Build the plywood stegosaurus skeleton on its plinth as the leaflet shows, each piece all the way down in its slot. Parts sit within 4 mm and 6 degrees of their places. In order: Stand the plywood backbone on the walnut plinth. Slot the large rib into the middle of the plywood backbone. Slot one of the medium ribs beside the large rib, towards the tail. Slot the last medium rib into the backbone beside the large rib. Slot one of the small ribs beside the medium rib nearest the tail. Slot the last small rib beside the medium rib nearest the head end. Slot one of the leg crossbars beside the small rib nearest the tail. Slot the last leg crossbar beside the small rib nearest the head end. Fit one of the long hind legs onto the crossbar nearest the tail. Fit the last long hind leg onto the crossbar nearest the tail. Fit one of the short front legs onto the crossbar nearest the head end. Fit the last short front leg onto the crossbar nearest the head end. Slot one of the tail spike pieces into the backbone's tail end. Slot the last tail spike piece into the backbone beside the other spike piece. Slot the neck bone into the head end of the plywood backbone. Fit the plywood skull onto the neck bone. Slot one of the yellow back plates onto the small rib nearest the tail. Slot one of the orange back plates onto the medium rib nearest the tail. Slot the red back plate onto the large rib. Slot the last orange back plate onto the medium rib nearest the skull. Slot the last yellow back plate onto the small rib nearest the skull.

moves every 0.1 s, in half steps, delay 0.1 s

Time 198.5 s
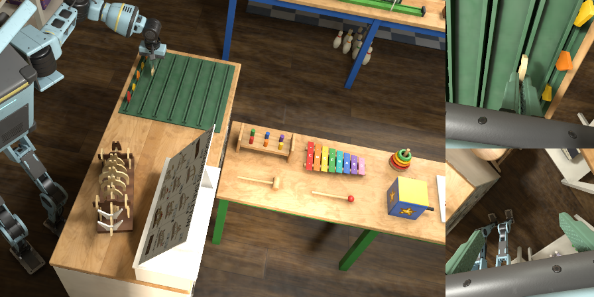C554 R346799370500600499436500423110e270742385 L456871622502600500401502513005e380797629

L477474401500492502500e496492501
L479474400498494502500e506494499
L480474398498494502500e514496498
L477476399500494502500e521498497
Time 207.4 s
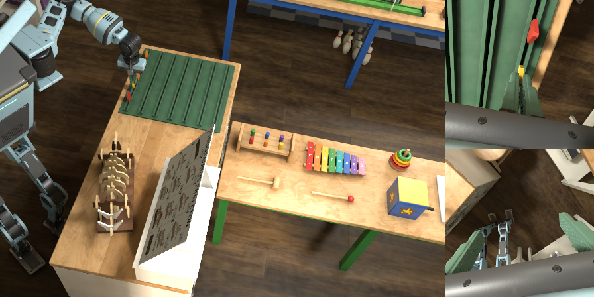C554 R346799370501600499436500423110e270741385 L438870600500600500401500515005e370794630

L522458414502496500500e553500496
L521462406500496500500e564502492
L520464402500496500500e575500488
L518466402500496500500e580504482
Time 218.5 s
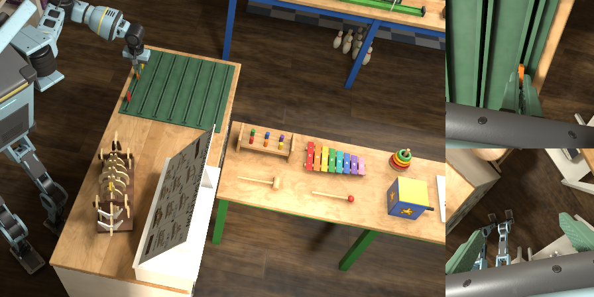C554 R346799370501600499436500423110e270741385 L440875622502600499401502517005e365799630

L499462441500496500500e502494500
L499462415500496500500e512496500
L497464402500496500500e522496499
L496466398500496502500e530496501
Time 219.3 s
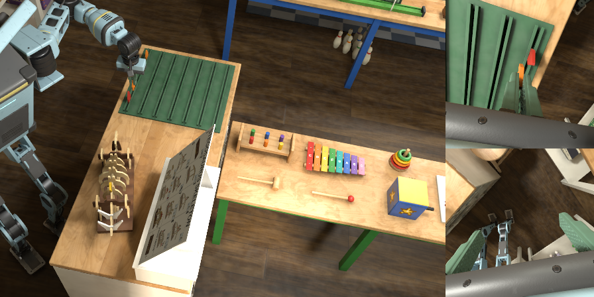C554 R346799370501600499436500423110e270741385 L439859585501600500401501511005e378797629

L498468398500494500500e579500484
L498468398500496502500e589500478
L498468396500496502500e598494469
L498468396500494500500e601490461
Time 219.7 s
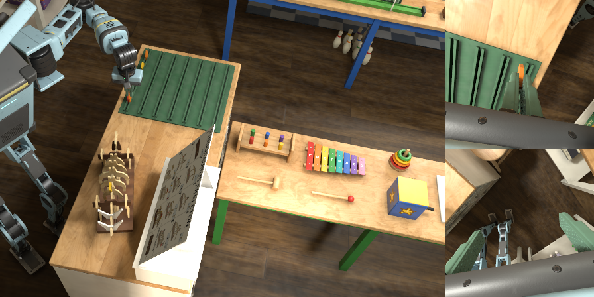C554 R346799370501600499436500423110e270741385 L438852562501600500400501507005e397796624

L498468398e601488453
L498468398500496500500e602486441
L498468396500494500500
L498470396500494500500
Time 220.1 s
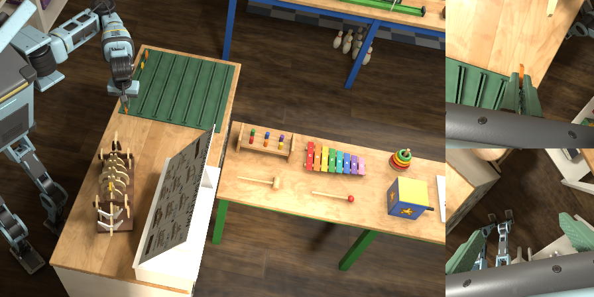C554 R346799370501600499436500423110e270741385 L438845539501600500400501504005e420793611

L498470396498496500500
L498470396498496502500
L498468398498494500500
L498468398500494500500e560472400
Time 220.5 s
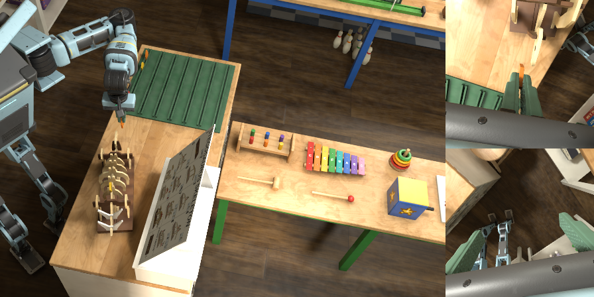C554 R346799370501600499436500423110e270741385 L437838516500600500400500500005e438788590

L498468396500496500500e551470397
L498470396500496500500e541472395
L498472396498496500500e529472391
L498472396498494500500e521474392
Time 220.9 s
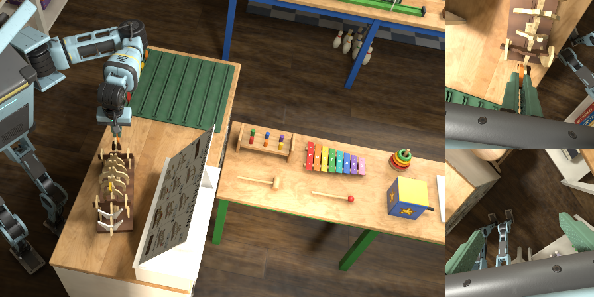C554 R346799370501600499436500423110e270741385 L437831494500600500400500496005e447782566

L498470396498494500500e513476393
L498472398500496500500e506478398
L497472406500496500500
L499478419
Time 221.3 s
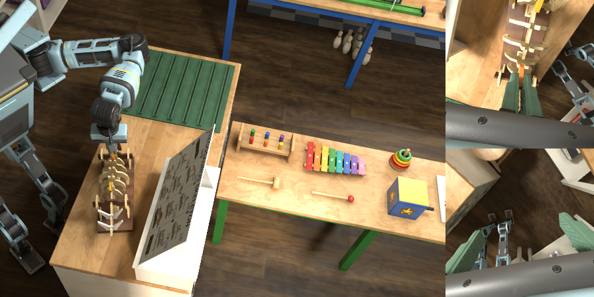C554 R346799370501600499436500423110e270741385 L436824471500600501400500492005e449777543

L499490439498498498500
L498502459498498498500
L499516480
L501522496
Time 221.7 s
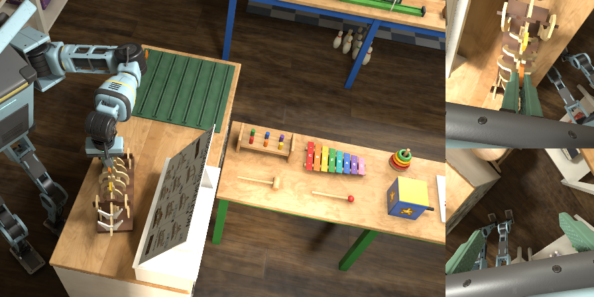C554 R346799370501600499436500423110e270741385 L436823459500600500400500490005e448776534

L500516502
hold
L500502500
hold
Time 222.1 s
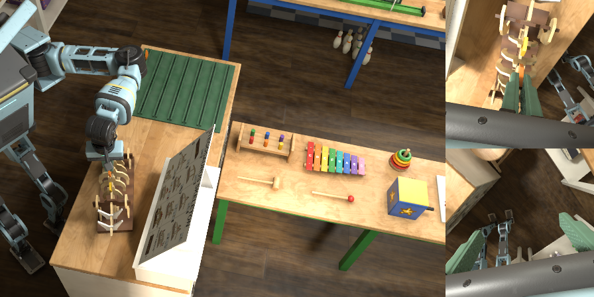C554 R346799370501600499436500423110e270741385 L436826459500600500400500490005e448777534

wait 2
L502504500498500502500
L502510500
L502518500498500502500
L500522500
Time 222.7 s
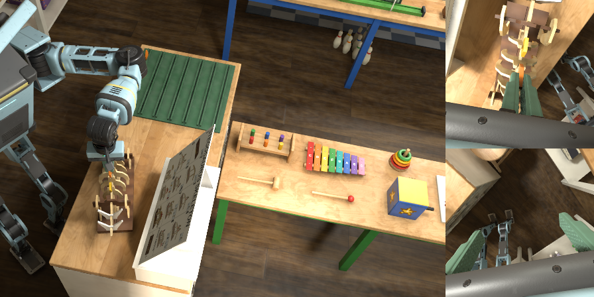C554 R346799370501600499436500423110e270741385 L436827459500600499400499490005e449779535

L500524502
L500524500
L500524500e502506502
L500522500e501504504
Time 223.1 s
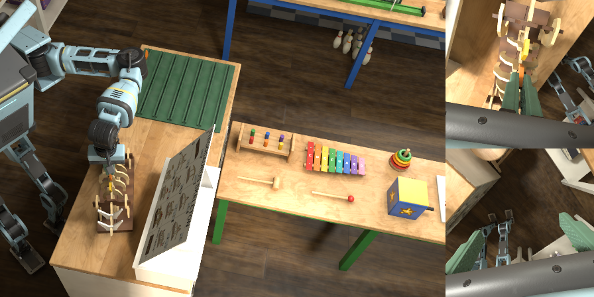C554 R346799370501600499436500423110e270742385 L436832459499600499400499490005e449781535

L500514500
hold
hold
hold
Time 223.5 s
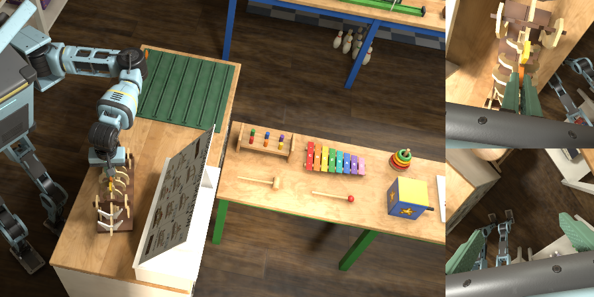C554 R346799370501600499436500423110e270741385 L436835459499600498400499490005e449782535

L500504500500500500517
hold
hold
hold
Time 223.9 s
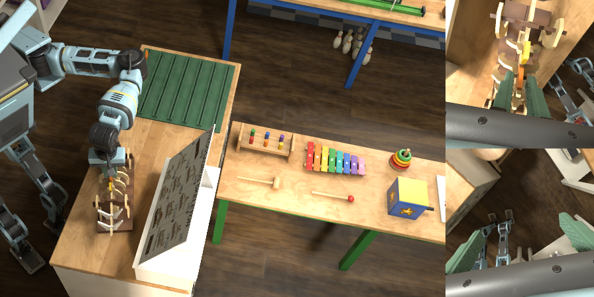C554 R346799370501600499436500423110e270742385 L436835459499600498400499490022e449782535

L500496500
L500482500
L500466500
L500456500
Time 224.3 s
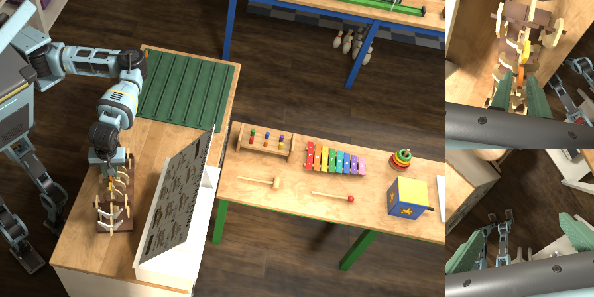C554 R346799370501600499436500423110e270741385 L436832459499600498400499490022e449780535

L502456502
L499470518
L500490540500502500500
L499508569500504502500
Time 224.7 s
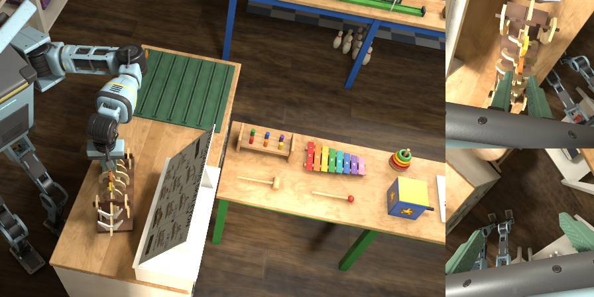C554 R346799370501600499436500423110e270742385 L436825462500600498400499491022e449778540

L500520591502504502500e504510592
L498526601502506500500e497510597
L496528603500506500500
L498528603500506500500
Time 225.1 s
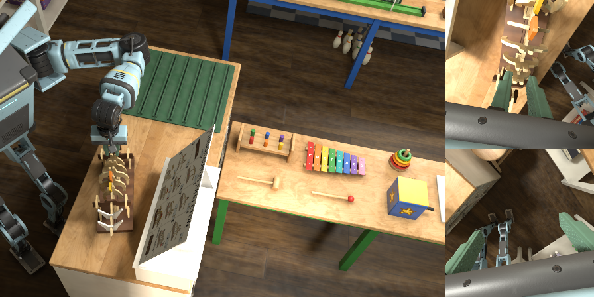C554 R346799370501600499436500423110e270741385 L436829481499600498400499495022e448781561

L498530603502506500500
L498528603502506500500
L498528603502506500500
L498528603502506500500
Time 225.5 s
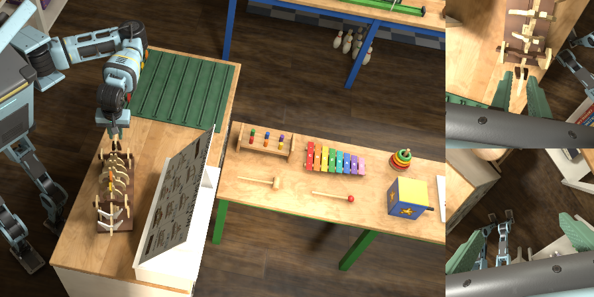C554 R346799370501600500436500423110e270741385 L436836504500600499400500499022e441787584

L498530603502506500500
L496530603502506502500
L498528603500506500500
L498528603500508500500
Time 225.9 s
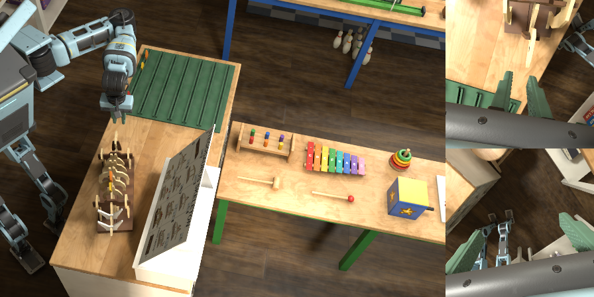C554 R346799370501600500436500423110e270741385 L435842527499600499400499504022e425792607

L498530601e403520578
L498530601502506500500e396522571
L498530601502506500500e394518558
L498530603502506500500e393506548
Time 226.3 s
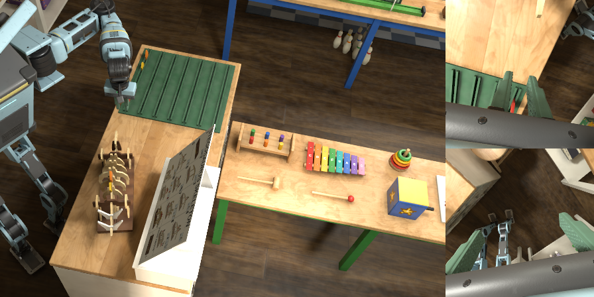C554 R346799370501600499436500423110e270742385 L435849550500600499400500509022e402796622

L498530603500506500500e393506538
L498528601500506500500e398506528
L499532599502506500500e410504520
L500530589502506498500
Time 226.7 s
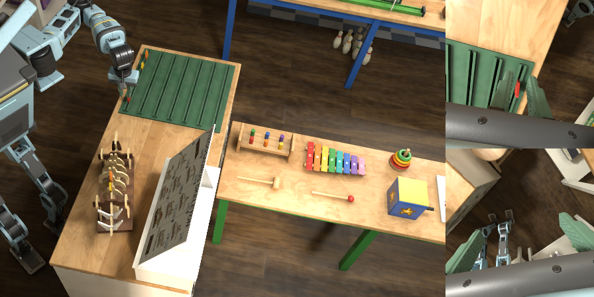C554 R346799370501600500436500423110e270742385 L434856572499600499401499513022e380797629

L500530577500506498500
L500530553
L499530530
L500530512e500506498
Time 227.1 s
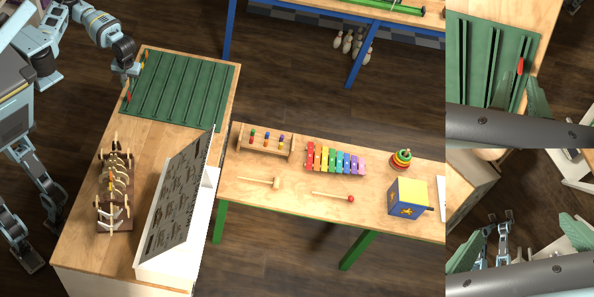C554 R346799370501600499436500423110e270742385 L434863587500600499401500516022e371796630

L499528504502500500500e502510500
L500516500
hold
hold
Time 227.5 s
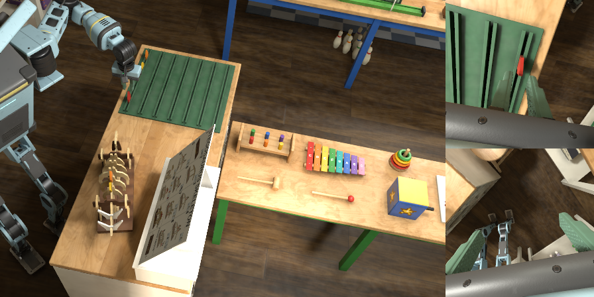C554 R346799370501600499436500423110e270741385 L434867588500600500401500516022e371797630

hold
L498512498498500498500
L498526498
L498534500
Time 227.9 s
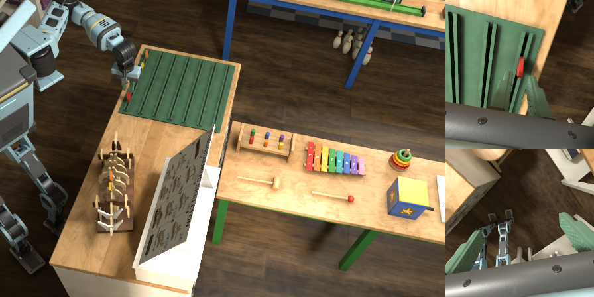C554 R346799370501600499436500423110e270741385 L434870588501600499401501516022e371798630

L500536500
L500534500e506510499
L500526500e504512499
L498514500
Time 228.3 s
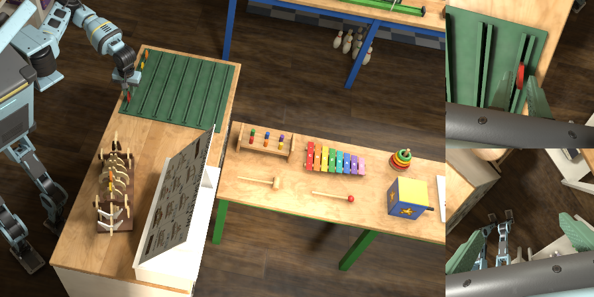C554 R346799370501600499436500423110e270741385 L434877588501600500401501516022e373799629

hold
hold
L500500500500500500478
hold
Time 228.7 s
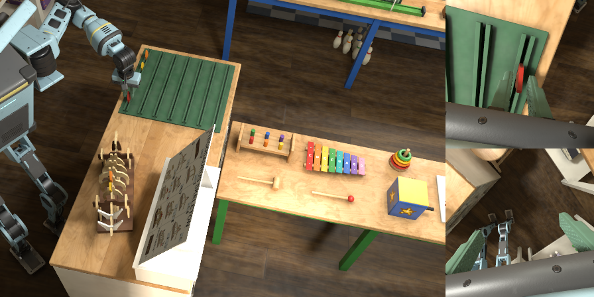C554 R346799370501600499436500423110e270741385 L434878588501600500401501516019e373799629

hold
hold
hold
hold
L500482500
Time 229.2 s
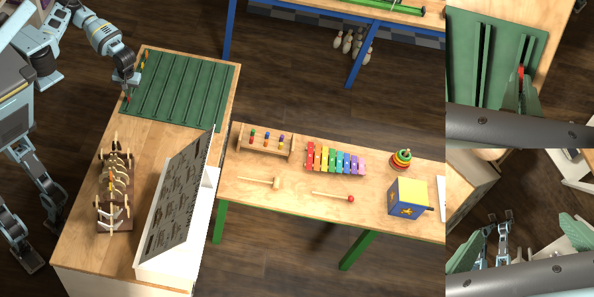C554 R346799370501600499436500423110e270741385 L434878588501600500401501516005e373799629

L500466498
L501460492
L501458480e502498500
L502454452500498500500e523504498
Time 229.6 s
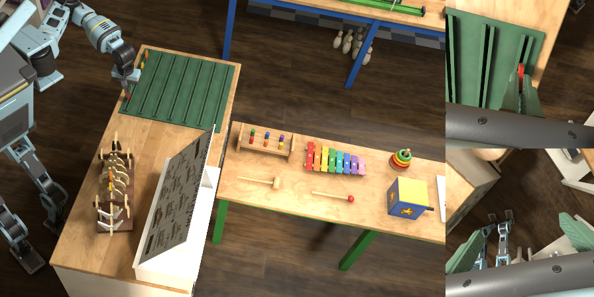C554 R346799370501600499436500423110e270741385 L434869585501600500401501516005e372798630

L502452425500494500500e547504495
L502454411500494500500e568500491
L503454405500494500500e581500486
L503456405500494500500e593500476
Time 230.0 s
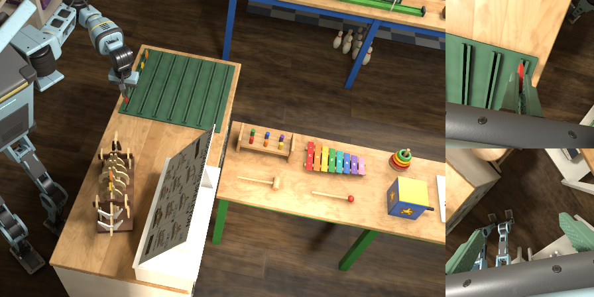C554 R346799370501600499436500423110e270741385 L434859567501600500401501512005e386798628

L501456405500494502500e600498467
L501458403500494502500
L501458403500494500500
L501458403500494500500
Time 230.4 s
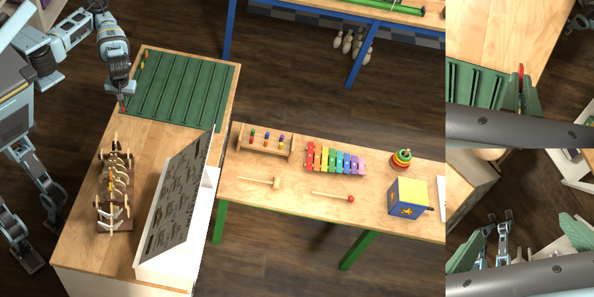C554 R346799370501600499436500423110e270741385 L434849546501600500400501508005e409796618

L501458403500494500500
L503460401498494500500
L503462403498492500500
L501462403500492502500
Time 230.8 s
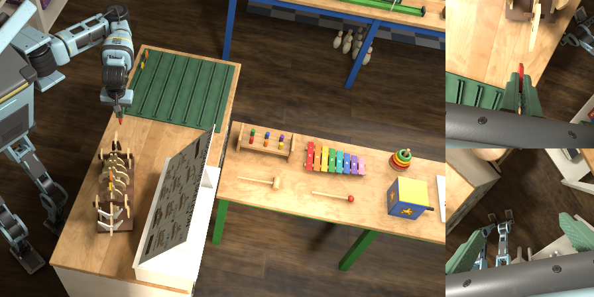C554 R346799370501600499436500423110e270741385 L435840524501600500400501502005e430790601

L501462401500494502500e569462397
L502462399500494500500
L501464401500494500500
L501466401498494500500
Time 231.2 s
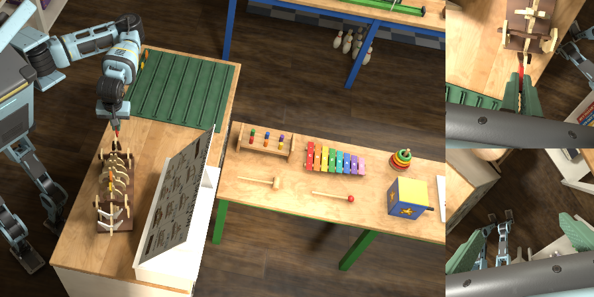C554 R346799370501600499436500423110e270741385 L435832502500600501400500498005e444783578

L501464401498494500500
L502464399498494500500
L503466403500494500500e512468401
L502468413500494498500e504470412
